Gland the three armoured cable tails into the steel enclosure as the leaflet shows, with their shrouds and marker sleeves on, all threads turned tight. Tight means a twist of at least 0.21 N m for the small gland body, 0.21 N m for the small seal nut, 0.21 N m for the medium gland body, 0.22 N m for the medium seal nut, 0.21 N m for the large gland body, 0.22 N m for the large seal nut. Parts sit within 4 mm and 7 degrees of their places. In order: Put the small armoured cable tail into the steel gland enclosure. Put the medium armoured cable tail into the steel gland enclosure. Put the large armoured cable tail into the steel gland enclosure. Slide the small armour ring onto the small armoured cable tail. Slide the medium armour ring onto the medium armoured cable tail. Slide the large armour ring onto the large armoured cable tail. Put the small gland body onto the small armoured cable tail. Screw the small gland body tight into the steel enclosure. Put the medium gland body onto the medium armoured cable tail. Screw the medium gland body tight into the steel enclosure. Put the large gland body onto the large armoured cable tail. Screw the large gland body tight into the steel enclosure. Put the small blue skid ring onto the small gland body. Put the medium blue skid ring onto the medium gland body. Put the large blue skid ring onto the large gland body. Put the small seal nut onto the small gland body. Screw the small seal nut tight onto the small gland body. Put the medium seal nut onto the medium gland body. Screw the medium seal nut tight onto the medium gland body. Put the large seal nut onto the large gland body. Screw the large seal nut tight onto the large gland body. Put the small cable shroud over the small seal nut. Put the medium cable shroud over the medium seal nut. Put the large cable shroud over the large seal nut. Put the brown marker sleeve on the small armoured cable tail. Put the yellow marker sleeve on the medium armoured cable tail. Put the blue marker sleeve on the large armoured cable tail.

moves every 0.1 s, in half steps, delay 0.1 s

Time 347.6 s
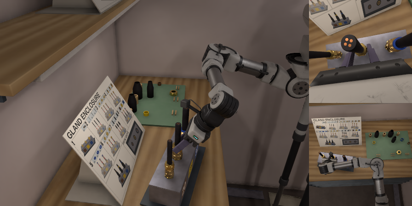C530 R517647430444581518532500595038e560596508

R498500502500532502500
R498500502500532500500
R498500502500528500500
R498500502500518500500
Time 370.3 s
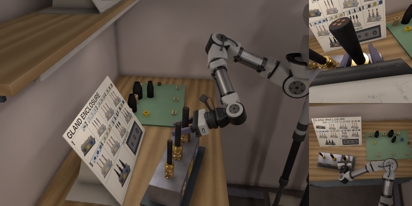C530 R516648457409538514516501599046e567592531

R524496489
R521496492
hold
hold
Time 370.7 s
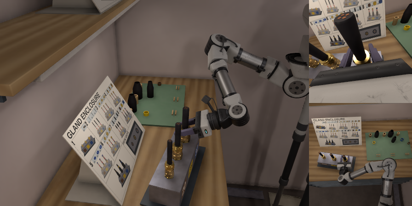C530 R519648456409538515516501599048e566592530

hold
R519496490e501492492
R534494488
R540492486
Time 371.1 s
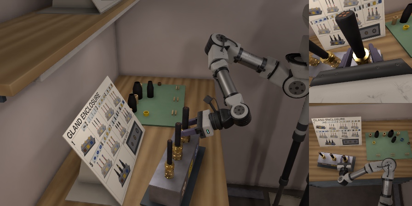C530 R521648455409538515516501599048e566591529

R535494490
R525496502
R512498510
R490500512
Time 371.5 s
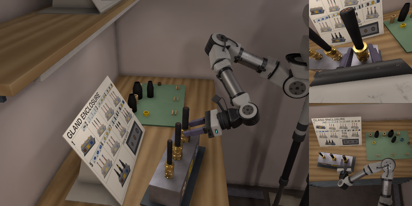C530 R527647455408538514516501599047e566591528

R472504513
R462506515
R462506513
R461506511
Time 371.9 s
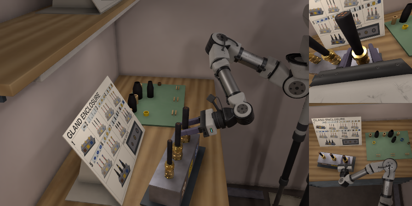C530 R522647456408538513515502599048e567591530

R462506513e503498506
R472506503
R490504490
R512500486
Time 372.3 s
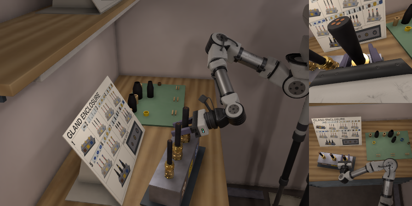C530 R516648456409538514516501599046e567591531

R526496489
R537494489
R541494488
R540494486
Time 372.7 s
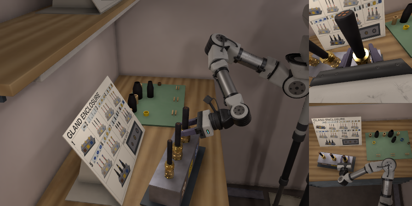C530 R521648455409538515516501599048e566591529

R537494489
R527498501
R512500512
R491500516
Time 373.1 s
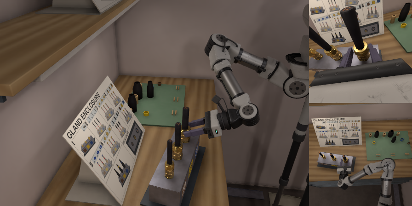C530 R527647455408537514516501599046e566591528

R472502511
R461504511e505494507
R459506512e504496509
R459506512
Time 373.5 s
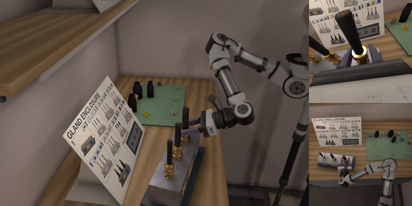C530 R522647456408538514516501599047e567591530

R461506511
R473504499
R488502488
R510500486
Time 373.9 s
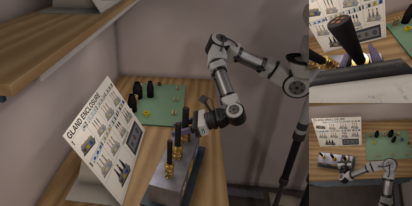C530 R516648456409538515516501599046e567592531

R527496491
R537494489
R541494488
R541496488
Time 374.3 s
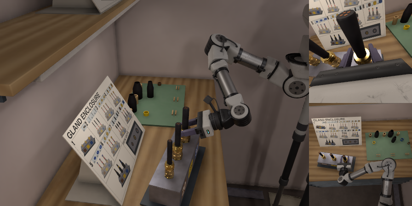C530 R521648455408537515516501599047e566592529

R541496490e499490484
R526498497e501492494
R513498502500500498500
R503500506498498488500
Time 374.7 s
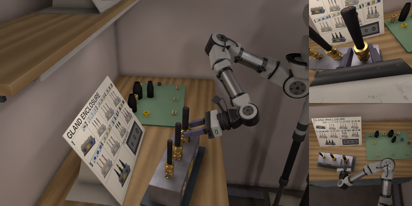C530 R527647454408538514516501599046e566591527

R499500504498496476500
R496500503497496470500
R496502501495496470500
R496502501495496470500
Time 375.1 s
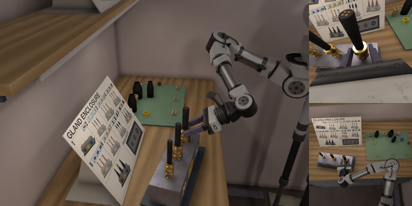C530 R527647455416553511513501599046e568590533

R496500501496496468500
R496500501496494468500
R498500498497494470500
R498502500497496472500
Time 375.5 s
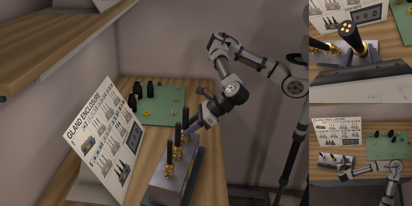C530 R526647455430571507510500600046e570592539

R498502498497496474500
R498500500497498484500
R498500500499498494500
hold
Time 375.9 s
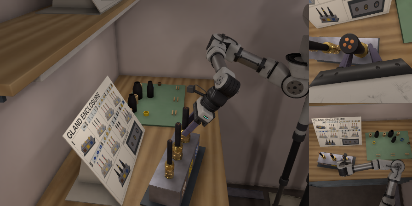C530 R526647455441581504508501600046e570594541

R500500500
R500500500500500500460
R500500500500500500460
R500500500500500500460
hold
R500500500500500500460
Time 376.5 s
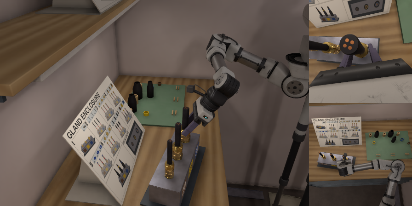C530 R526647455441581504507501600042e570594541

R500500500500500500490
R500500500500500500490
R500500500500500500490
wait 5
R500500500500514500500
R500500502500526500500
R500500502500532500500
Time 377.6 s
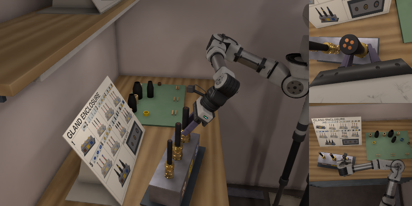C530 R526647455442581505510501600042e570594540

R502500502500532500500
R500500502498534500500
R500500502498534500500
R500500502500534500500
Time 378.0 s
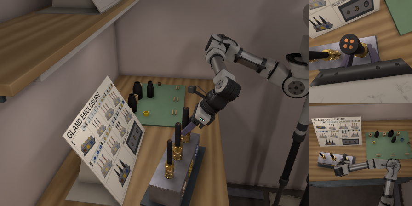C530 R526647455444581518531500595042e567593533

R500500502500534500490
R502500502500534500490
R502500502500532500490
R500500502500522500500
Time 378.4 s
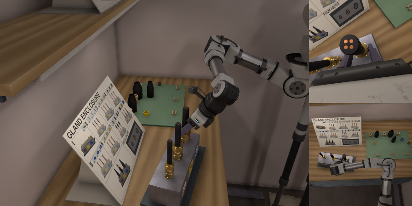C530 R526648455449581530551500586045e565592527

hold
hold
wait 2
R500500500498502500512
hold
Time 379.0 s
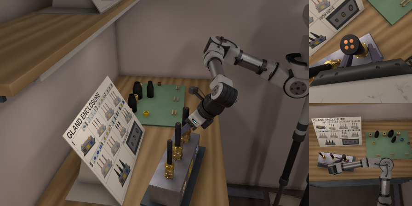C530 R526648455452581534558500581045e564592524

hold
hold
hold
hold
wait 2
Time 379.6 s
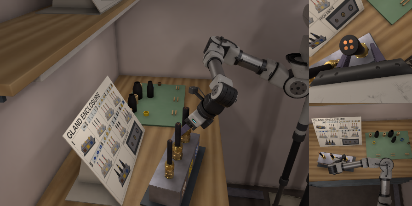C530 R526648455453581534559500581057e564592524

R518486487
R532466476
R533436478500496500500
R522410488500492500500
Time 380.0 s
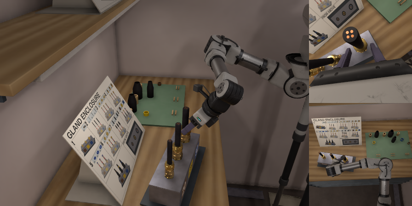C530 R530643452452581534559501581057e564591522

R516398501500492500500
R512398512500492498500
R504404532500492498500
R497414549500492500500
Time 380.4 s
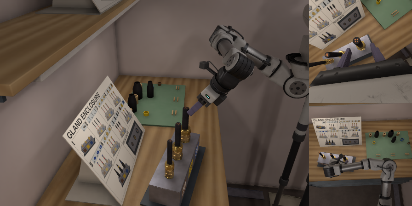C530 R533621453451581531553500585057e569581524

R489432571500494500500
R481448585500496500493
R477466594500496500500e532510575
R473480598e532520575
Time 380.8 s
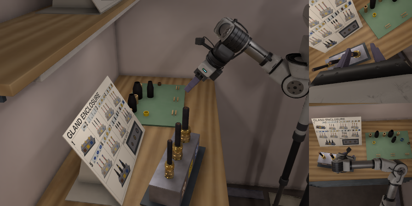C530 R530607469449581528549501587057e577577537

R470492601
R469498599
R469500599502498500500
R470502601
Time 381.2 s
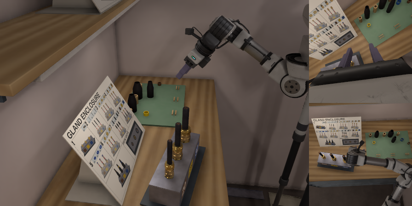C530 R524606491449581528548501587050e584581553

R470500601
R469500599
R469500599e535532546
R470500601
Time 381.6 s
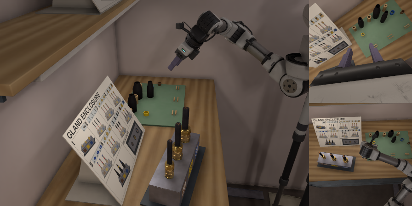C530 R517606512449582528548500588050e593586565

R470500601500498500500
R470500601
R470502601
R469504599500500502500
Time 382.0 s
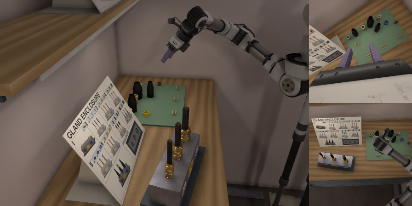C530 R511606534449582527547500588050e600592573

R469510597
R467518598500498500500
R466530594
R467544587500498502500
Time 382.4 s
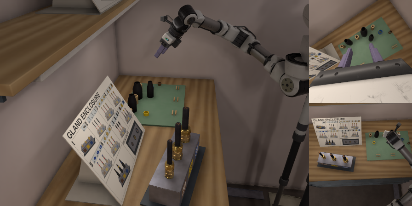C530 R503608555449582526546501589050e605597578

R467558577500496502500
R468570569500496500500
R469580554502496500500
R473590542500496500500e500560510
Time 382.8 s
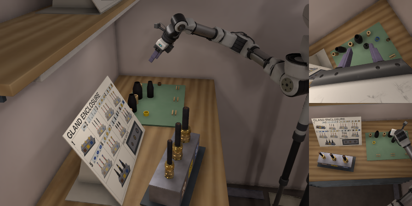C530 R496622571448582525544501590050e606605581

R477596529500494502500
R479596520500494502500
R484582511500496500500
R489562504500498500500
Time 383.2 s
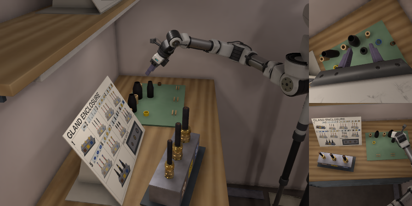C530 R491642577447582522540501592050e606617583

R494534501
hold
hold
hold
hold
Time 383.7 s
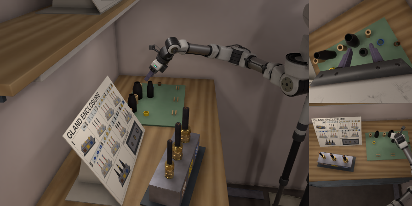C530 R490648577447582522540501592050e606622583

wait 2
R500518500
R500538500
R500550500
R500552500
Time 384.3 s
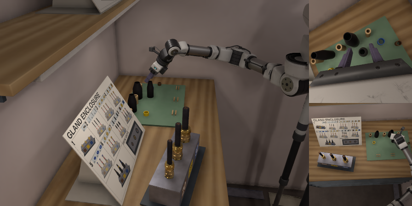C530 R490652577447582522540501592050e606624583

R502552500
R500552498
R500548500
R500542500
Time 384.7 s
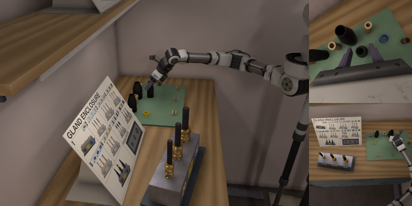C530 R490663577447582522540501592050e608629583

R500528500
R500516498
R500508500
hold
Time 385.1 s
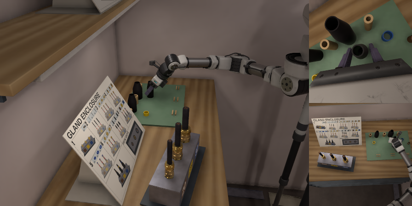C530 R490669577447582522540501592050e608633583

R500500500
R500498500500500500460
R500498500500500500460
R500500500500500500460
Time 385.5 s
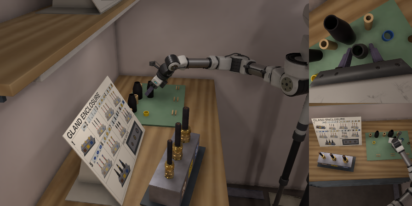C530 R490670577447582522540501592050e608633583

hold
R500500500500500500460
R500500500500500500490
R500500500500500500490
R500500500500500500490
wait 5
R504488477500498500500
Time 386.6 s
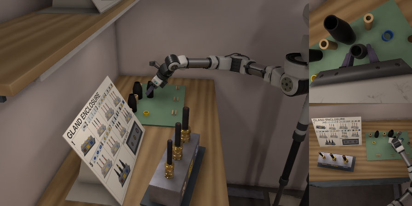C530 R490670577447582522540501592037e608633583

R509474450
R511462427500496500500
R512458412
R511456404500496498500
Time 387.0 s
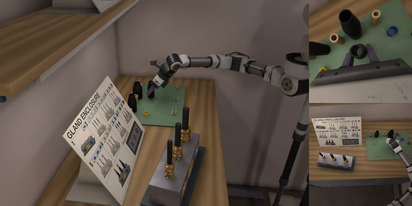C530 R492665568446581521538501592037e607631583

R511458402500494498500
R511458402500494500500
R511460402500494500500
R509460403500494500500
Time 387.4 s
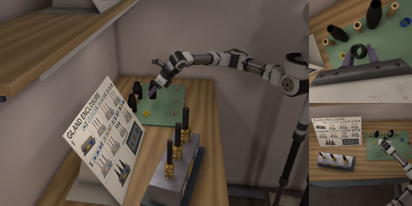C530 R494656547445582519535501594037e602625580

R509458403500494500500
R509460403500494498500
R509460403500494498500
R508460401500494500500
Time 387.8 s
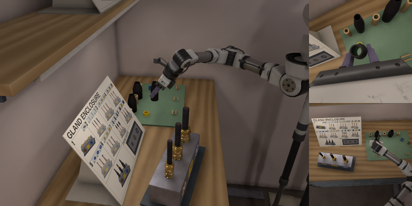C530 R497647526445582517531501595037e593619575

R509458403500494500500
R509460403500494500500
R509460403500494500500
R509458403500494500500
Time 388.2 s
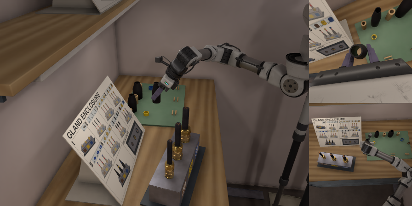C530 R499638505444582515526500596037e583613566

R509458403498494500500
R509460403498494500500
R511460402500494500500
R510458401500492500500
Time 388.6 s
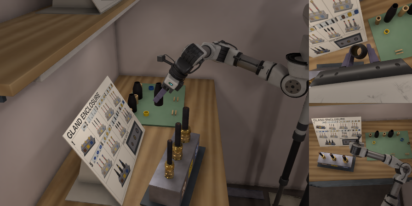C530 R501629484444582512522501597037e574606553

R508458401500492500500
R509460403500494500500
R509460403500494500500e473474422
R511460402500494500500e477476417
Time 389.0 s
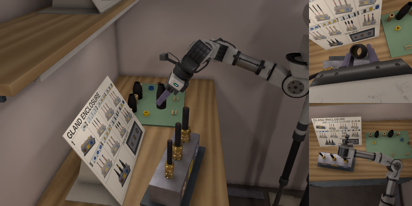C530 R503621463444582509517501599037e567598537

R511460402500494502500e480476414
R509460403500494502500
R508464401498494500500
R508474399498494500500
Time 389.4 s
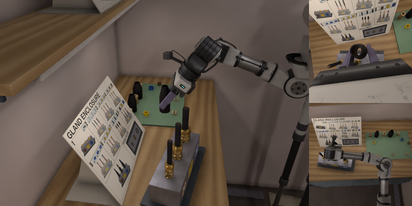C530 R505612442443582507513500599037e563593519

R507488397500494502500
R506508397500496502500
R506526401500496500500
R504532420
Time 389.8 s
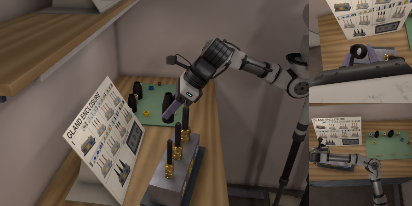C530 R507609420443582505509500600037e562590499

R502530443
R501518471498498502500
hold
hold
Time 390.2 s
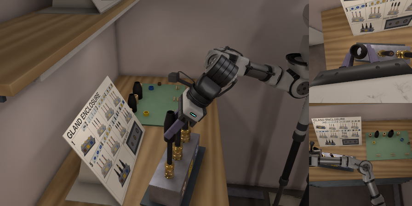C530 R508615407443582504508500600037e562592488

hold
hold
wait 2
R500504502
R499510504
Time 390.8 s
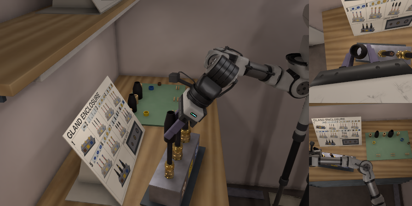C530 R508615407443582504507501600037e562593488

R499516504
R500520502
R500532500
R500544500
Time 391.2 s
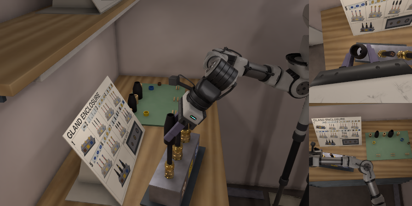C530 R508618408443582504507501600037e562594490

R500558500
R500568500500500498500
R500566500
R500556500
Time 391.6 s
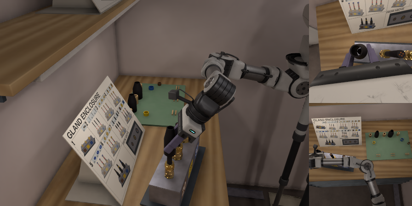C530 R508630408443582504508501600037e560599491

R500542500
R500534500
R500534500
R500540500
